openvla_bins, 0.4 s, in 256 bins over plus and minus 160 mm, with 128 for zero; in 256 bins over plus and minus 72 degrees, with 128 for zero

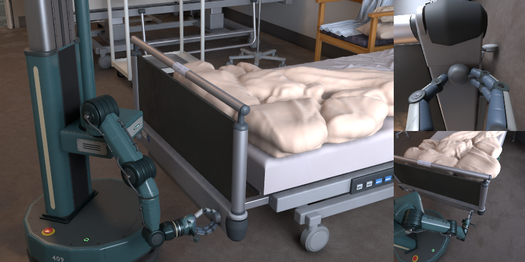R 57 309 1917, 90 -18 41, 0 91 42, 39, tips 0 -27 122, 10 26 123, -10 27 123. Camera 1391, 0 -91 -41

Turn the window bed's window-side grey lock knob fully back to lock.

132 127 130 128 128 128 41 128 136 126 128 122 127 128 122 127
